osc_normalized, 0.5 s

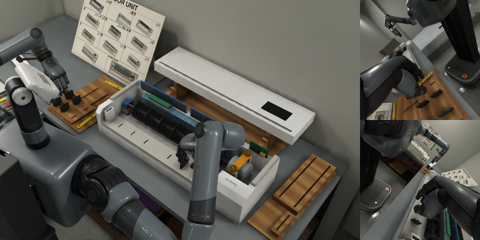R 308 -342 226, 2 7 -100, 11 99 8, 15, tips 16 31 123, 25 63 125, 6 62 124, -13 40 67. L 436 353 137, -1 -17 -99, 26 95 -17, 21, tips 17 -28 124, 25 -65 125, 6 -66 124, -13 -40 67. Base. Camera -378 -718 1165, 62 37 -69, 51 -86 0

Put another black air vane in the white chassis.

[0.000, 0.000, 0.000, 0.000, 0.000, 0.000, 0.68, 0.000, 0.000, 0.000, 0.000, 0.000, 0.000, 0.000, 0.000, 0.000, 0.000, 0.000, 0.000, 0.004, 0.004, -0.277, -0.014, 0.003, -0.002, 0.57, 0.000, 0.000, 0.000, 0.000, 0.000, 0.000, 0.000, 0.000, 0.000, 0.000, 0.000, 0.000, 0.000, 0.000, 0.000]
